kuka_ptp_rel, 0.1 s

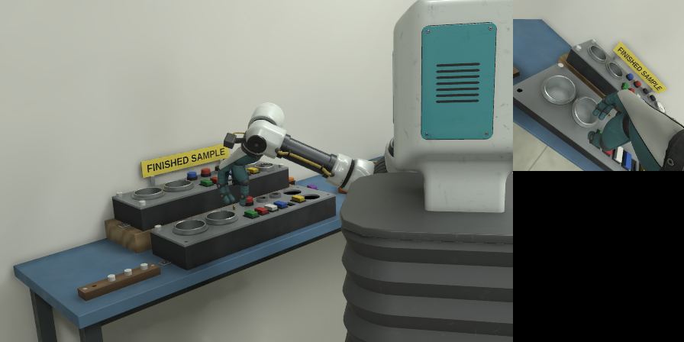R joints 9 26 110 7 -86 34, 465 -392 119, 0 0 -100, 88 -48 0, 30, tips 15 24 125, 23 68 125, 6 68 126, -10 40 66, -21 39 60. Torso joints 442. Base. Camera 35 927 535, 26 -93 -24, -96 -26 -6

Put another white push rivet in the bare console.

PTP_REL {A1 2.44, A2 -3.63, A3 -1.99, A4 -1.49, A5 0.30, A6 -4.15}
GRIP(27.1)
SET_thumb({thumb_x -0.4, thumb_y 3.9, thumb_z -1.2})
SET_index({index_x 0.0, index_y -1.6, index_z -0.5})
SET_middle({middle_x 0.0, middle_y -1.4, middle_z -1.0})
